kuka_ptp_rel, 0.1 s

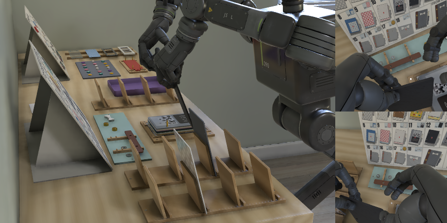R joints 147 27 -124 111 -69 34 -82, 466 32 214, -21 65 -74, 95 -6 -32, 26, tips 15 26 124, 23 67 126, 6 68 126, -10 40 66, -21 39 59. L joints 121 49 -92 113 98 -75 76, 458 119 185, -29 -34 -90, -95 -2 31, 0, tips 14 -40 125, 24 -51 126, 5 -54 125, -10 -43 56, -22 -42 51. Torso joints 190. Base. Camera 825 1295 531, -27 -90 -33, -96 29 0

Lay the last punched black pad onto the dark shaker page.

R: PTP_REL {A1 0.47, A2 -1.68, A3 -1.00, A4 1.13, A5 -3.17, A6 -1.29, A7 4.83}
R: GRIP(22.6)
R: SET_thumb({thumb_x 0.3, thumb_y 2.1, thumb_z 1.1})
R: SET_index({index_x 0.1, index_y -3.4, index_z 0.7})
R: SET_middle({middle_x 0.0, middle_y -3.9, middle_z 0.0})
L: PTP_REL {A1 -0.15, A2 0.04, A3 -0.09, A4 0.00, A5 -0.09, A6 0.12, A7 -0.05}
